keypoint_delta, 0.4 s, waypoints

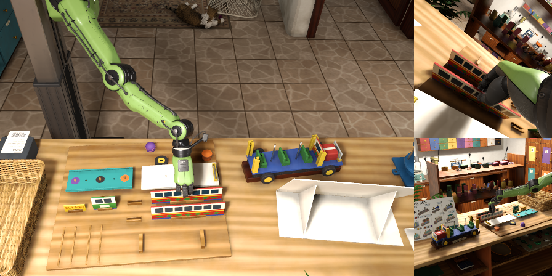R -23 1096 812, -1 100 0, 9 0 -100, 1, tips 15 39 124, 24 54 126, 7 54 125, -10 40 60. Base. Camera 1172, 3 72 70, 100 -4 0

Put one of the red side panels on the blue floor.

R500486500501501495500501504t502511496i498494498m499494497r500501497 B500500500
